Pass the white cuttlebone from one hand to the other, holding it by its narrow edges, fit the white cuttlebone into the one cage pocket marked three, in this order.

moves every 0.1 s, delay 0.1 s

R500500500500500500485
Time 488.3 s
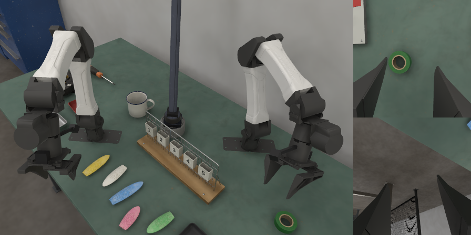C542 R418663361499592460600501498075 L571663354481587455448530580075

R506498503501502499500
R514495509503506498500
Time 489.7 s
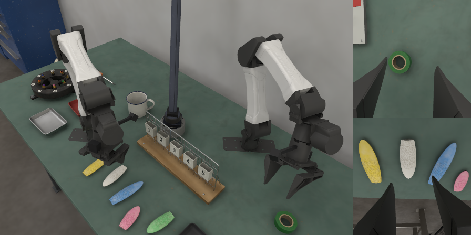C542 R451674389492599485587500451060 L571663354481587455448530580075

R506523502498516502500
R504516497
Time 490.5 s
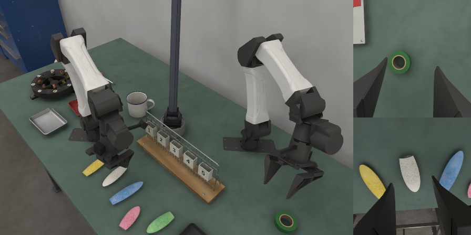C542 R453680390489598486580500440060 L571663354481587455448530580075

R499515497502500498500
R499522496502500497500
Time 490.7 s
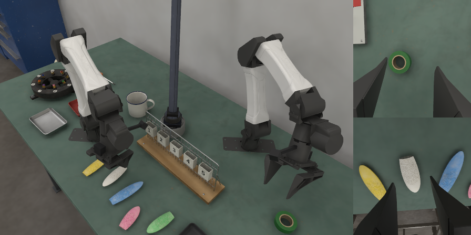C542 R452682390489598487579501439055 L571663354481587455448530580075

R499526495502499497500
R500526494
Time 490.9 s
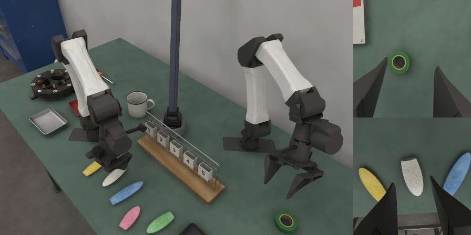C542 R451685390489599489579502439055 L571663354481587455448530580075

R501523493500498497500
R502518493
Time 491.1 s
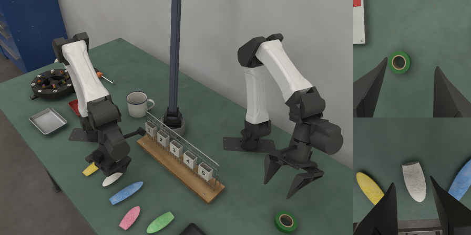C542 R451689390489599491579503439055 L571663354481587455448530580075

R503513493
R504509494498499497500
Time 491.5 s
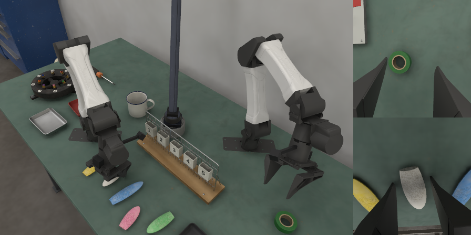C542 R451692389490599490579502439055 L571663354481587455448530580075

R503503496499499498497
hold
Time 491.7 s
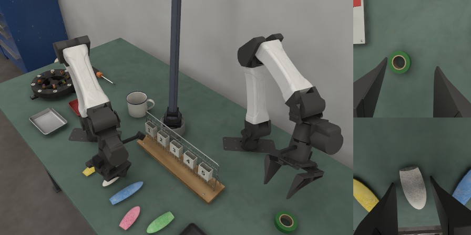C542 R451692389491599490579502439053 L571663354481587455448530580075

R502503497499499499497
hold
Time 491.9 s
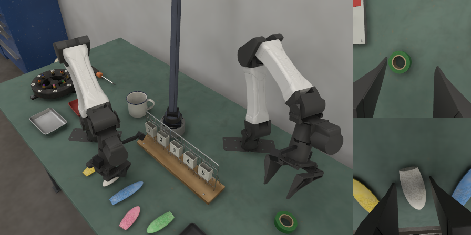C542 R451692389491599491579502439051 L571663354481587455448530580075

R503503496498500499497
R502503496
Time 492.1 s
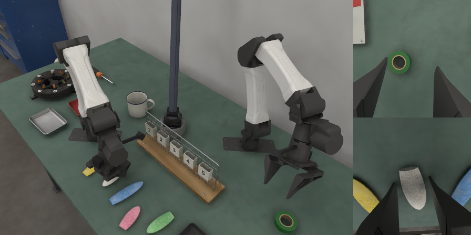C542 R451692389491599491580502440049 L571663354481587455448530580075

R502503496498500499497
hold
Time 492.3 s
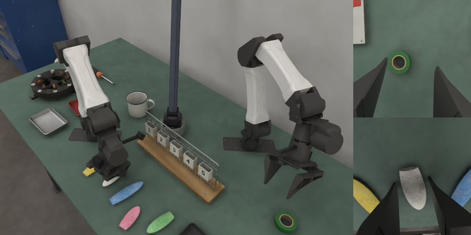C542 R451692389491599491580502440048 L571663354481587455448530580075

R502503496498500499497
hold
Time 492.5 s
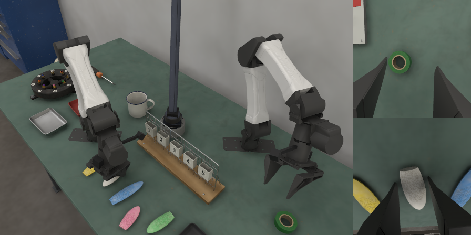C542 R451692389491599491580502440046 L571663354481587455448530580075

R503503496498500499497
hold
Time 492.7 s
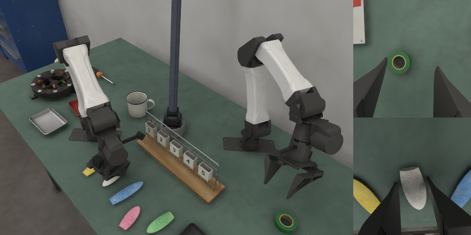C542 R451692389491599490580502440044 L571663354481587455448530580075

R503503496498500499497
hold
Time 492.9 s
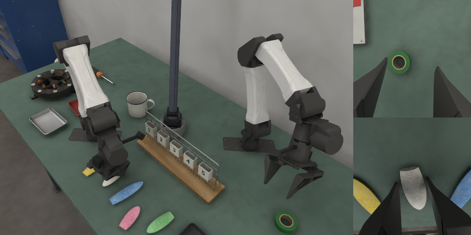C542 R451692390491599490580502440043 L571663354481587455448530580075

R502503495498500499497
hold
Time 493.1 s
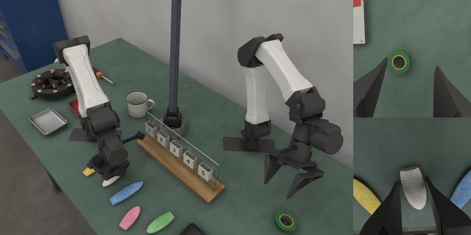C542 R451692390491599490580502440041 L571663354481587455448530580075

R502503495498500499497
hold
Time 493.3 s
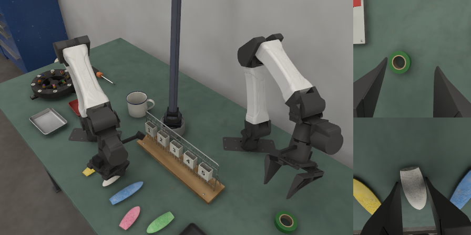C542 R451692389491599490580502440040 L571663354481587455448530580075

R503503496498500499497
hold
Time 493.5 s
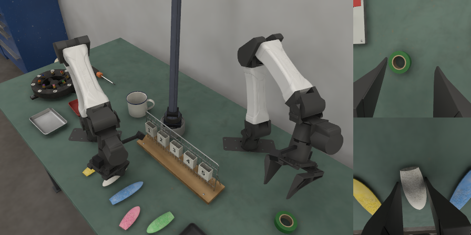C542 R451692389491599490580502440038 L571663354481587455448530580075

R503503496498500499497
hold
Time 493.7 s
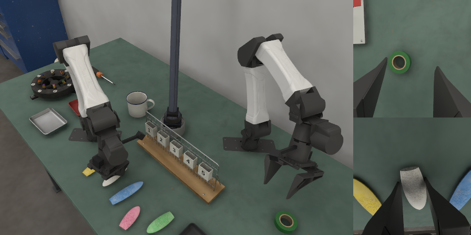C542 R451692390491599490580502440036 L571663354481587455448530580075

R502503495498501499497
hold
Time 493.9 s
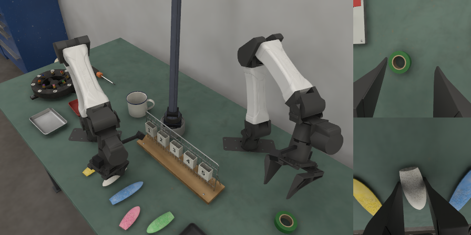C542 R451692390491599490580502440034 L571663354481587455448530580075

R502503495498501499497
hold
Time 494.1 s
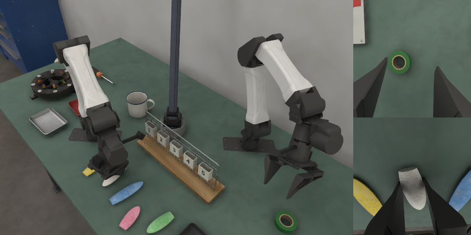C542 R451692389491599490580502440034 L571663354481587455448530580075

R502500496498500499500 L499498500500501500497
R501488496498498501500 L494490499500504500500
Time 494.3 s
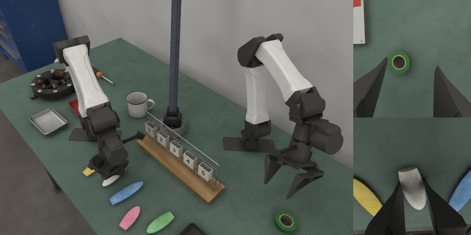C542 R451692389491599490580502440034 L571663354481587455448530580072

R499474495497495503500 L486480498500509500497
R499462494494490506500 L475471495500516499500
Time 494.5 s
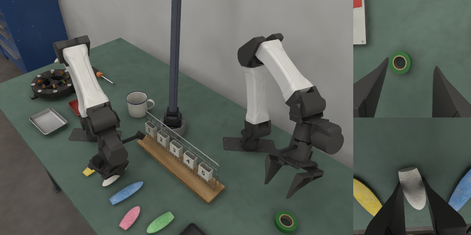C542 R452690388492599488580500441033 L570660352481587454450531581069

R496458496493484509500 L465468495500521499497
R494463500492480512500 L458469496500525499500
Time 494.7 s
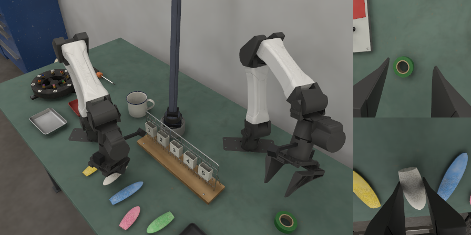C542 R453683386491598482584497445033 L566655350478586455458533584066

R493470501491477513500 L454472498500527499497
R495476498488476513500 L452474501500528498500
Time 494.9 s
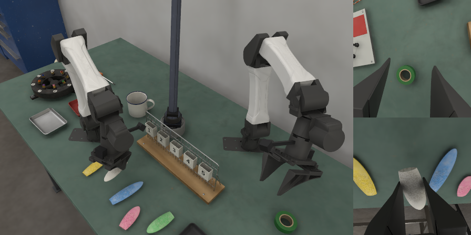C542 R453678386490597477589498454033 L560650349473586457469535588063

R498480495486477512500 L452475503500528498497
R499483492484477512500 L453476506500528498500
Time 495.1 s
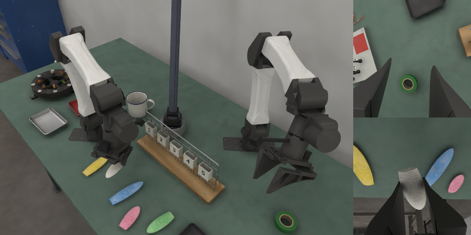C542 R454675386488595470594500465033 L552646348468586460482536591060

R499485491484477512500 L453478508499528498500
R499486490483477513500 L452480511499528498500
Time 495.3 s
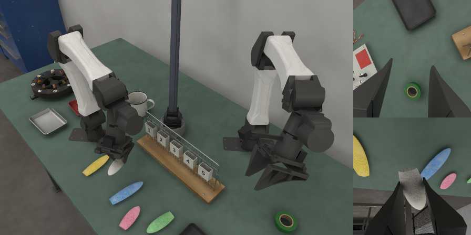C542 R454673386488592462597502475033 L545642347464586463495538592060

R500486489483477513500 L451481514499529498500
R502485488482478513500 L451482516499529498500
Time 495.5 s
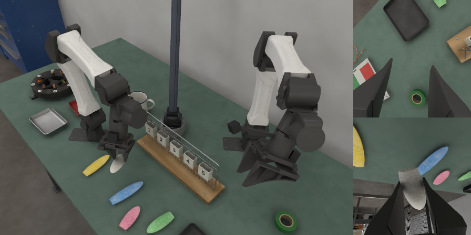C542 R455671385488588454599506486033 L538639348461586467508539592060

R504483487481479513500 L451484518499529499497
R505482487481479512500 L452486521499528499500
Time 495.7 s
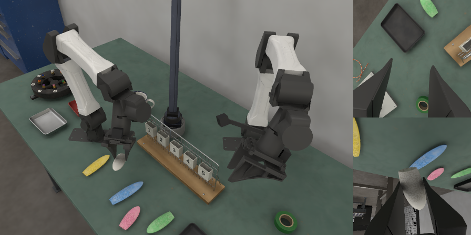C542 R456669385490584446599510497033 L530636349457586471521541589060

R506481488480480512500 L452487523499528499497
R508480489480480512500 L452488526498528499500
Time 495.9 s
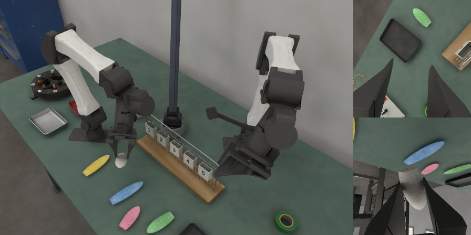C542 R457667384492579439599515506033 L522633352454585476533542585057

R509479489479481512500 L452489527498528499500
R510478490478481512500 L454491530498528499500
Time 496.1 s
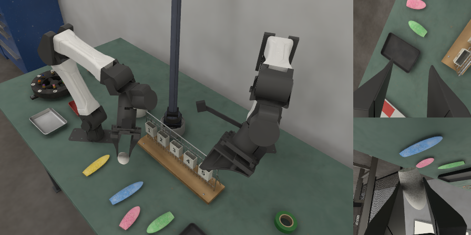C542 R459665383495573432597520515033 L515631355451585481545543578057

R510477491477482512500 L455492532498528499500
R510475492476483512500 L455494535497528499500
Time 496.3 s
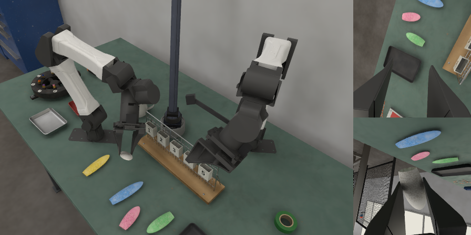C542 R461662383499566425594526522033 L507630359449585486555544571057

R511474493476484512500 L455495537497529499500
R511473495477486511500 L456497539497529500500
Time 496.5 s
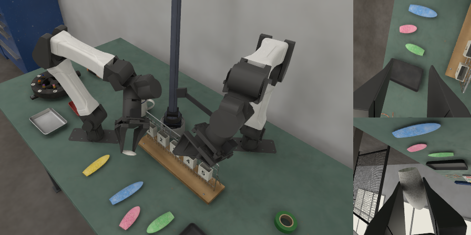C542 R462660383504558419590533528033 L500629364448585492564545562057

R511473497478488510500 L458499540498528500500
R509476498481491508500 L462501541498526500500
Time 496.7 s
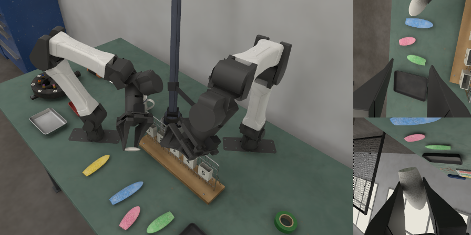C542 R465657383508551414586540531033 L493628369447585497572547551057

R508479498484494506500 L465502539498524500500
R506483497 L470504531497519500500
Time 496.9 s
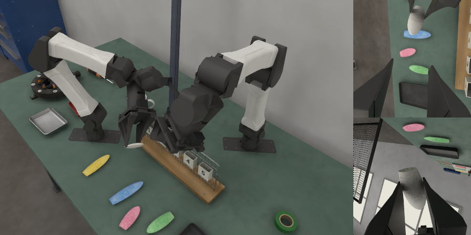C542 R466654384511544411583545532033 L487629375447585503578547541057

R506487496492499502500 L474506521496514501500
R504490496 L483508512497509500500
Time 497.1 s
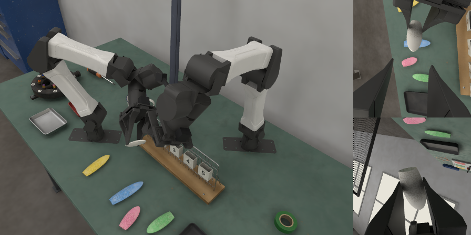C542 R467653384511541409582548532033 L482629379448585507581547534057

L490508505
L494506499498502500500
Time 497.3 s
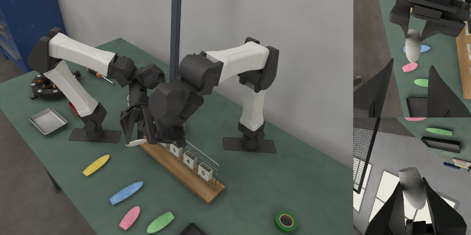C542 R467652383511540409582548531033 L481630381448585508582548531057

L497505498
hold
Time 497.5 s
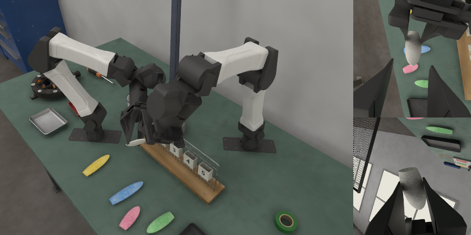C542 R468652383511540409582548531033 L480631381448585508583548531057

hold
L497505497501498501497
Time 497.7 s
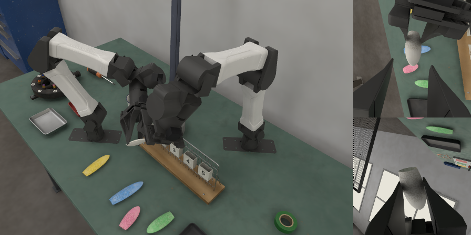C542 R468652383511540409582548531033 L480631381448585508583548530057

L495509497503496503500
L490515499503496504497
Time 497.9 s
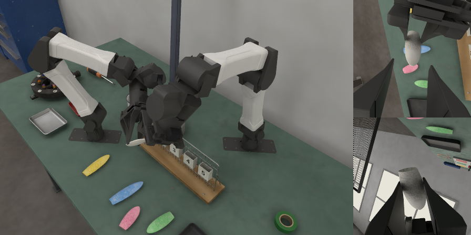C542 R468652383511540409582548531033 L480633381449585509583547532054

L486517501503496505497
L482518499501497504500
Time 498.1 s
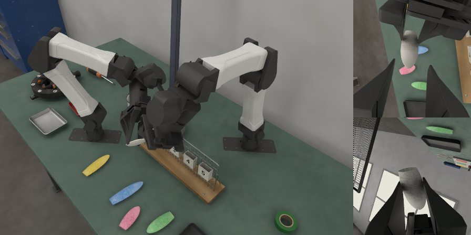C542 R468652383511540409582548531033 L480636382448585510582546534051

L482518496500497503500
L484514495499497503500
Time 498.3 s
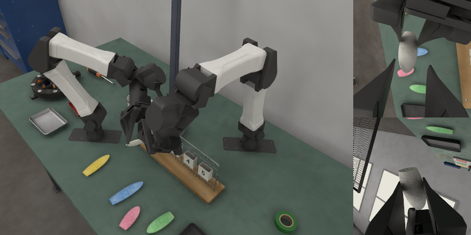C542 R468652383511540409582548531033 L478639382448585510582546535051

L487512494
hold
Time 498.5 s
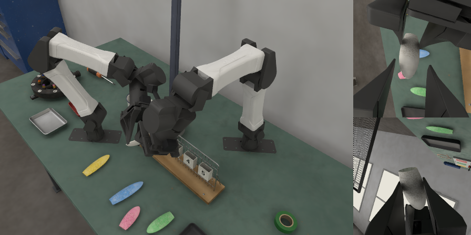C542 R468652383511540409582548531033 L476641382447584510581547536051

L493504495
hold
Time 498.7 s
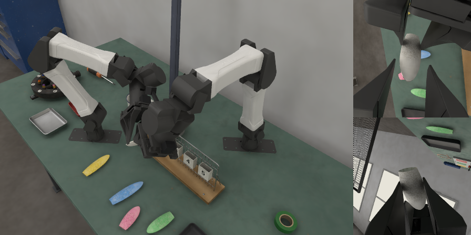C542 R468652383511540409582548531033 L475642381446584509580547536051

hold
hold
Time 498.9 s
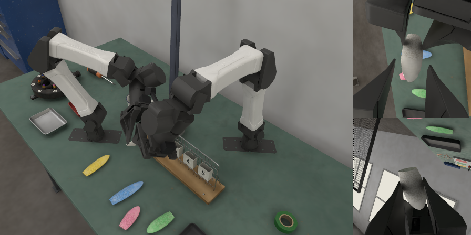C542 R468652383511540409582548531033 L475642381446584509580548536051

hold
L498498500499499500497
L499495501
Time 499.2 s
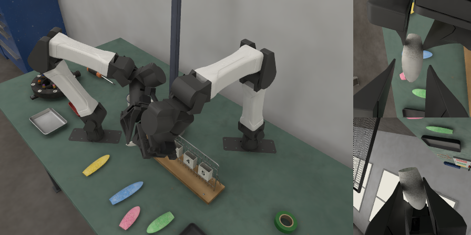C542 R468652383511540409582548531033 L475642381446584509580548536050

L499495502499499500497
hold
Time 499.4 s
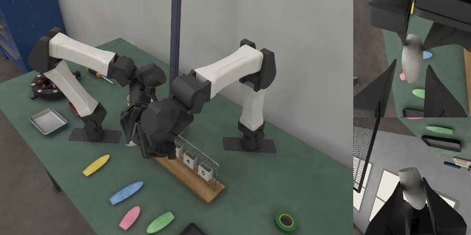C542 R468652383511540409582548531033 L474642381446583508580549535045

L501498500500498500497
L501498500
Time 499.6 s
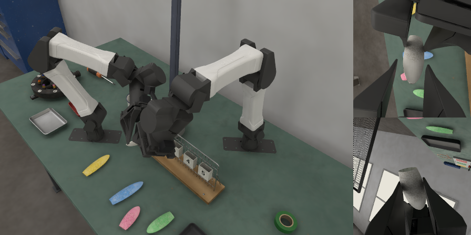C542 R468652383511540409582548531033 L474641382445583508580549535042

L501499499500498500497
hold
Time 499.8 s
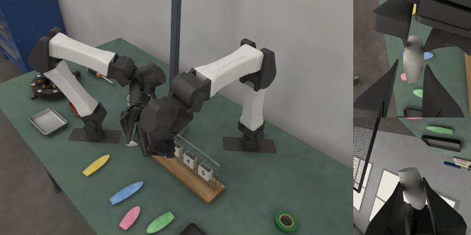C542 R468652383511540409582548531033 L474641382445583508580549536039

L500499499499499500497
hold
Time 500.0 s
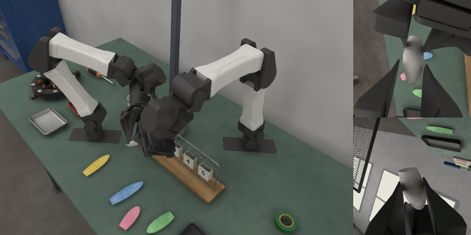C542 R468652383511540409582548531033 L475641382445583508580549536036

L500499499499499500497
hold
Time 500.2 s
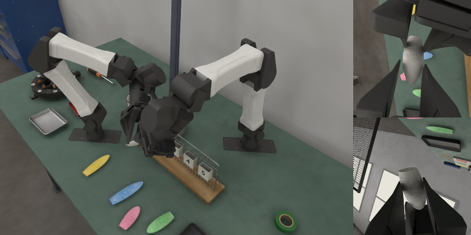C542 R468652383511539409582548531033 L475641382445583508580549536033

L500499499499499500497
hold
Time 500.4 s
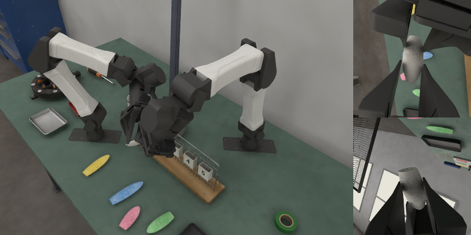C542 R467651383511539409582549530033 L475641382446583508580549536031

L499499499499499500497
hold
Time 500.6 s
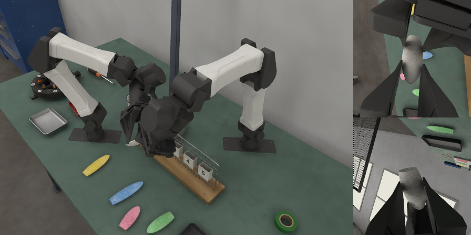C542 R467651383511539409582549530033 L475641382446583508580549536030

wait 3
R501498499499500500531
hold
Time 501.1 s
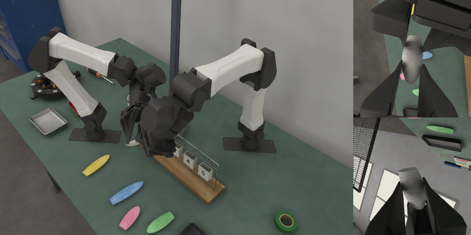C542 R467651383511539409582549530033 L475641382446584508580549536030

hold
hold
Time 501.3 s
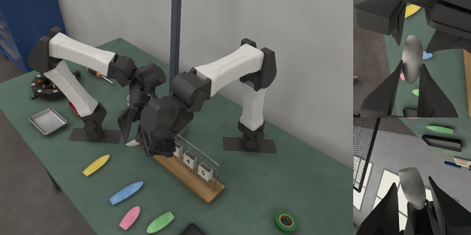C542 R467651383511539409582549530064 L475641382446584508580549536030

R500498506500500500500
R497498518503500500500
